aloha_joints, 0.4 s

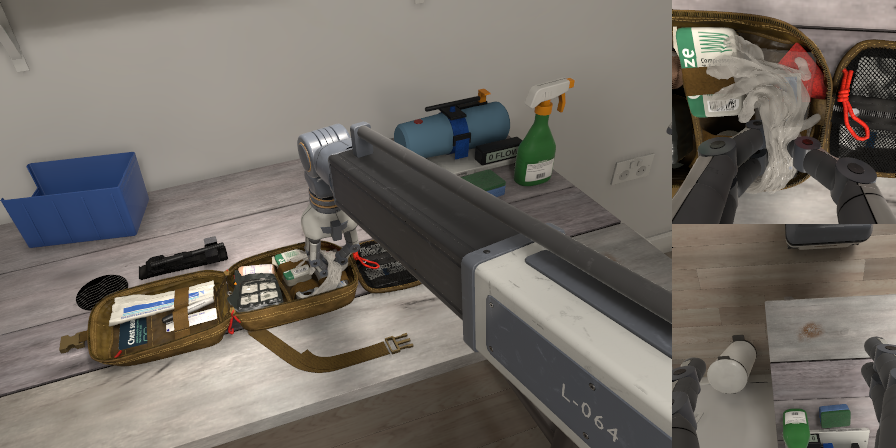R joints 11 107 123 0 -107 -101, 562 -270 301, 0 0 -100, 0 100 0, 126, tips 0 -75 146, 12 74 147, -12 74 147. L joints 7 82 264 1 -74 82, 758 256 52, 14 0 -99, -1 -100 0, 0, tips 0 5 146, 12 -3 147, -12 -5 148. Torso joints 641. Camera 74 413 655, 78 -19 -59, -30 -95 -8
[0.129, 1.431, 0.264, 0.021, -1.287, 1.427, 0.00, 0.000, 0.005, 0.146, 0.012, -0.003, 0.147, -0.012, -0.005, 0.148, 0.193, 1.862, 0.123, -0.001, -1.863, -1.763, 1.00, 0.000, -0.075, 0.146, 0.012, 0.074, 0.147, -0.012, 0.074, 0.147, 0.641]

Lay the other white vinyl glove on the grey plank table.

[0.128, 1.497, 0.261, 0.021, -1.353, 1.428, 0.00, 0.000, -0.021, 0.129, 0.012, 0.017, 0.136, -0.012, 0.019, 0.135, 0.193, 1.862, 0.123, -0.001, -1.863, -1.763, 1.00, 0.000, -0.075, 0.146, 0.012, 0.074, 0.147, -0.012, 0.074, 0.147, 0.641]
